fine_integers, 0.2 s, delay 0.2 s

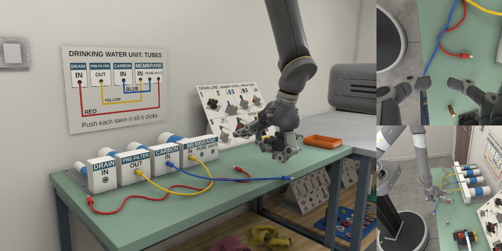R 449 66 81, 24 10 -97, 94 22 26, 28, tips 0 -26 158, 30 125 157, 0 24 160, -30 123 159. Camera -271 606 356, 92 -34 -21, -35 -94 -1
44899,6577,8129,18497,23529,3480,2759,0,-2642,15770,3034,12501,15675,0,2447,15981,-3034,12256,15896

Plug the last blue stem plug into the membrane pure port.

42431,1475,4910,22337,20715,3405,2724,0,-2656,15741,3034,12540,15637,0,2485,15959,-3034,12566,15621
